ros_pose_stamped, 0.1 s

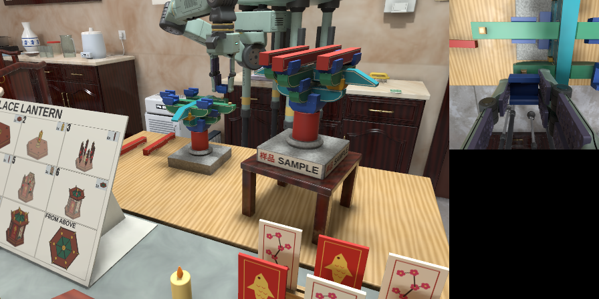R 616 255 237, 0 0 -100, 37 -93 0, 33. Base. Camera 1240 943 421, -62 -68 -39, -74 68 -2
pose: {position: {x: 0.6162, y: 0.2546, z: 0.2374}, orientation: {x: 0.982, y: 0.188, z: 0.000, w: 0.001}}
gripper: {position: 0.0329}
base: {forward: 0.0000, left: 0.0000, turn_left: 0.000}

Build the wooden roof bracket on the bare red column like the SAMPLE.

pose: {position: {x: 0.6245, y: 0.2581, z: 0.2324}, orientation: {x: 0.982, y: 0.188, z: 0.000, w: 0.001}}
gripper: {position: 0.0240}
base: {forward: 0.0002, left: 0.0000, turn_left: 0.000}
